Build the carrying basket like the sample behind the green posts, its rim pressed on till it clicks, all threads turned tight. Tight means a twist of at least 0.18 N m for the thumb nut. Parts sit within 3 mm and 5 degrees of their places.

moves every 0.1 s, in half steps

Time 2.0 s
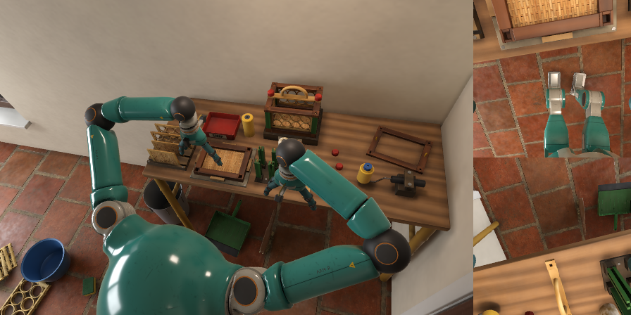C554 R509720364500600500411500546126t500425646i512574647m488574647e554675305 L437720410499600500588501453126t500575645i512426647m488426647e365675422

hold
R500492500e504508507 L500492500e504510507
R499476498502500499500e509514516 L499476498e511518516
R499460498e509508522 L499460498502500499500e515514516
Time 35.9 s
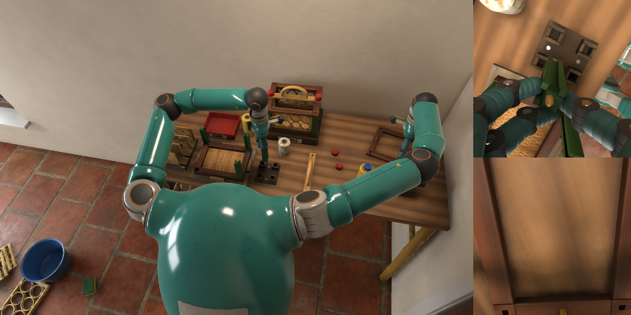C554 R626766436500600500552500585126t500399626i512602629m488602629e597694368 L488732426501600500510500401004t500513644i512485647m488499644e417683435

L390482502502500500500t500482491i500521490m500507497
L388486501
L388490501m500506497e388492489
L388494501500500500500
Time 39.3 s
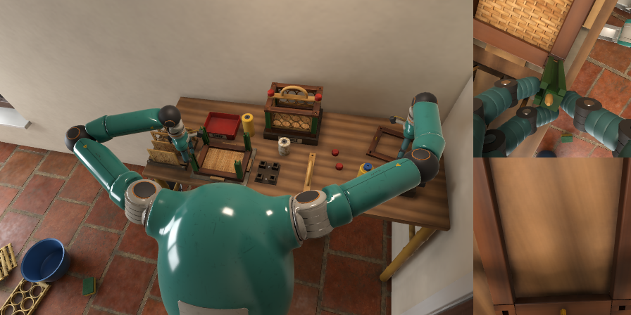C554 R626766436500600500552500585126t500399626i512602629m488602629e597694368 L420742426501600503510503401008t500515645i512482647m488498644e346685411

L500494498t500506500i500495500m500488501
L502476500m500485502
L499458504500494498500t500502501i500500499m500487502
L491448519500468500500t500500501i500502500
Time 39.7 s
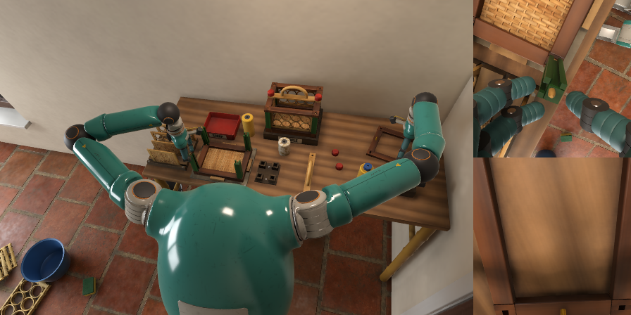C554 R626766436500600500552500585126t500399626i512602629m488602629e597694368 L420737427502600503511503401022t500520645i512478647m488485646e346683410

L482452534498442500500i500502500e497472491
L476466545498426500500m500498500
L474482548498420500500t500501500
L476494549498418502500
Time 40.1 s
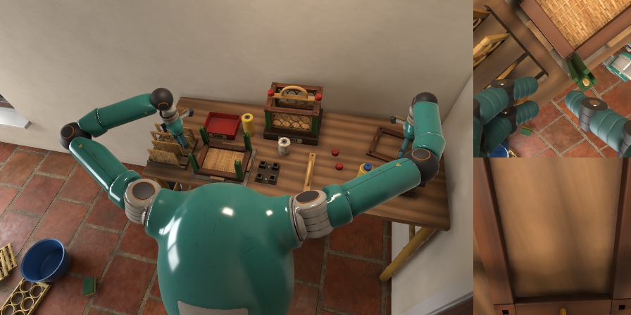C554 R626766436500600500552500585126t500399626i512602629m488602629e597694368 L415730435501600502558501419022t500520646i512480647m488481646e345679409

L476500549498418502500
L476502549500418500500
L474500546500418500500
L474500546500418500500e503496505
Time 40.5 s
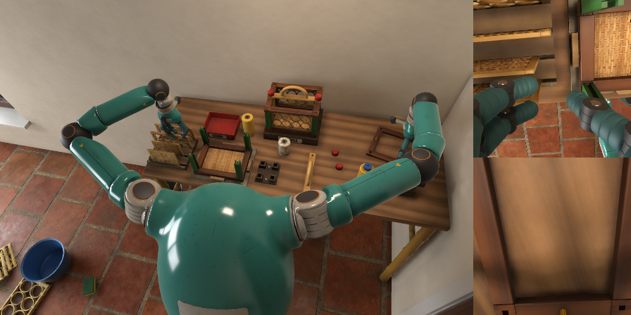C554 R626766436500600500552500585126t500399626i512602629m488602629e597694368 L410729445499600501594501467023t500521646i512480647m488481646e346680409

L476502547500418500500e505496505
L476504549500418500500e503498505
L476506549498418500500
L476508549500418500500
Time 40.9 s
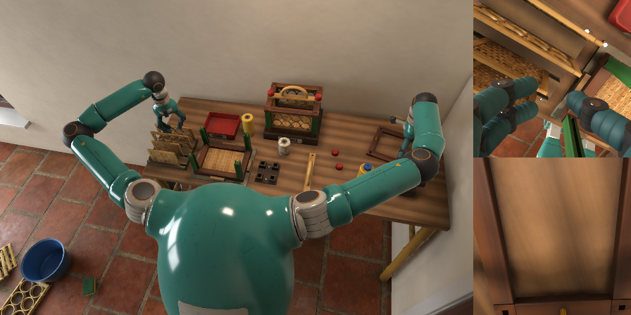C554 R626766436500600500552500585126t500399626i512602629m488602629e597694368 L405730456499600500596501528023t500521646i512480647m488481646e347680410

L474512546500418500500
L474516546500418500500
L476520547500418500500
L476526547502420498500
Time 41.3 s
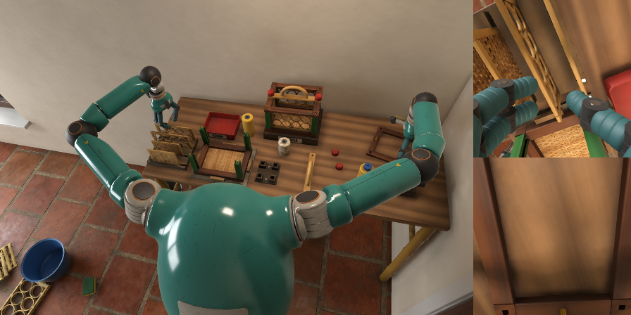C554 R626766436500600500552500585126t500399626i512602629m488602629e597694368 L399733466500600499562501578023t500521646i512480647m488481646e349682413

L479534543502426498500
L485540528500450500500
L491538515500474500500e503508505
L497524506
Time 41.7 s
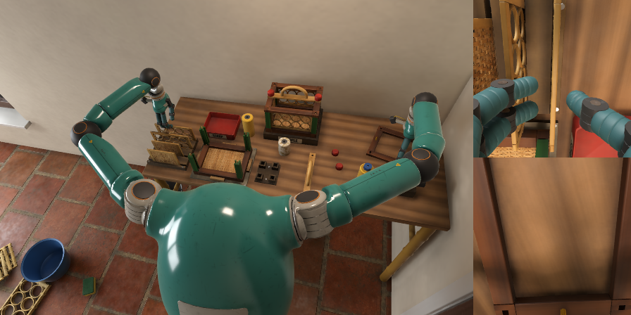C554 R626766436500600500552500585126t500399626i512602629m488602629e597694368 L396741473501600499528501596023t500521646i512480647m488481646e350685414

L500508500502498500500
hold
hold
L502512502t500495500i500504500m500504500
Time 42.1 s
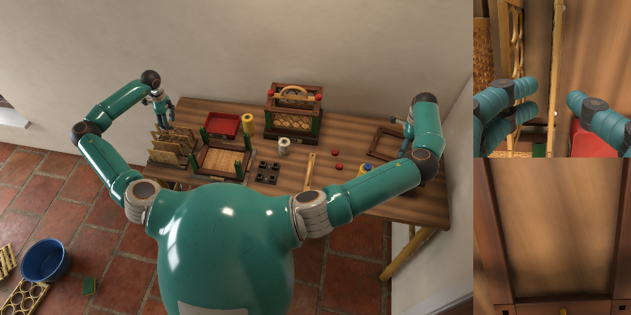C554 R626766436500600500552500585126t500399626i512602629m488602629e597694368 L396742473500600500527500596023t500521646i512480647m488481646e350685414

L501524504500502500500i500505500m500505500
L502528502t500495500i500505500
L500522500t500495500i500505500m500505500
L500514500t500495500i500505500m500505500
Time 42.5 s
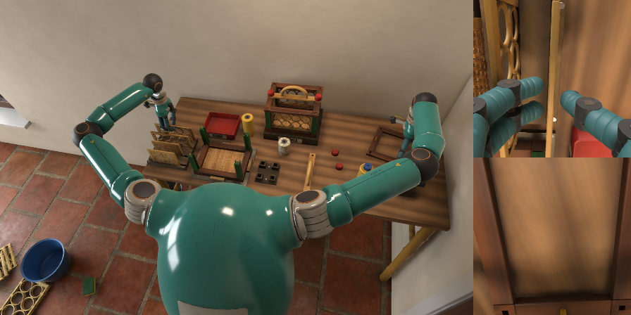C554 R626766436500600500552500585126t500399626i512602629m488602629e597694368 L396747473500600500528500596012t500515646i512486647m488486646e350687415

Lt500495500i500505500m500505500
Lt500495500i500505500m500505500
Lt500495500i500505500m500505500
Lt500499500i500501500m500501500
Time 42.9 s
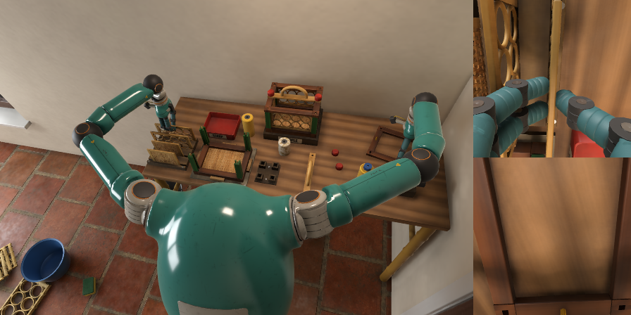C554 R626766436500600500552500585126t500399626i512602629m488602629e597694368 L396748473500600500528500596003t500510646i512490647m488491647e350687415

Lt500492496i500506497m500506497
Lt500484491i500512494m500512494
Lt500479488i500516492m500516492
hold
Li500516492
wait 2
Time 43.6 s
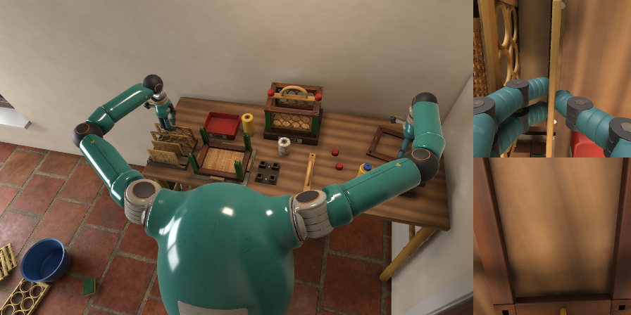C554 R626766436500600500552500585126t500399626i512602629m488602629e597694368 L396748473500600500528500596000t500508645i512492646m488492646e350687415

L500488500500500502500
L500474500
L504450501
L510428502
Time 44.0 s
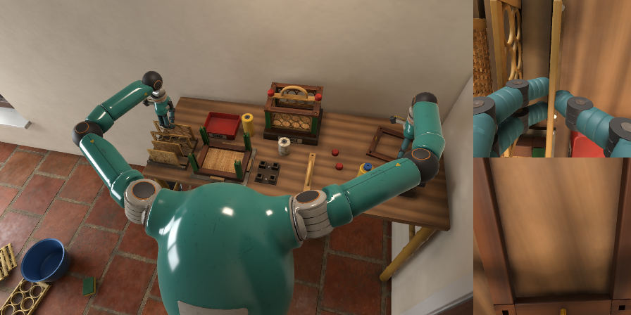C554 R626766436500600500552500585126t500399626i512602629m488602629e597694368 L397742473499600500528500596000t500508645i512492646m488491646e350685415

L528414503
L548412502
L565418501
L578428497
